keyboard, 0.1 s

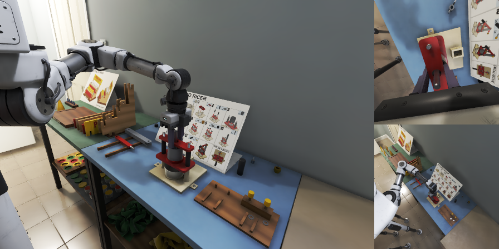R -24 306 563, 0 100 0, 63 0 78, 35. Base. Camera 456, 2 38 92, 100 -6 0

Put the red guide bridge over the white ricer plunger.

> z10
